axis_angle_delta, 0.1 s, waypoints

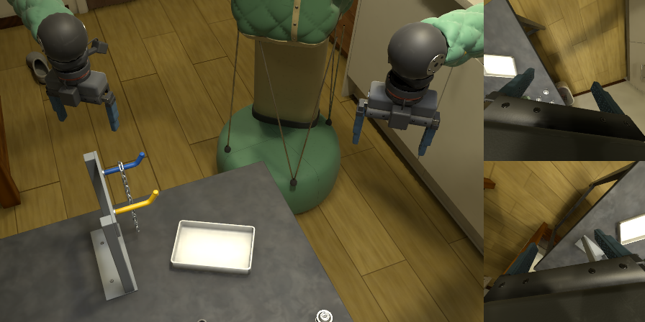R 825 -288 221, 0 0 -100, 0 100 0, 110. L 802 326 285, 0 0 -100, 0 100 0, 110. Camera 1521 227 996, -64 -16 -75, -25 97 0

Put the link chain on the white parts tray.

right position: 0.4 0.5 0.4; gripper: 8.5
left position: 0.0 0.0 0.0
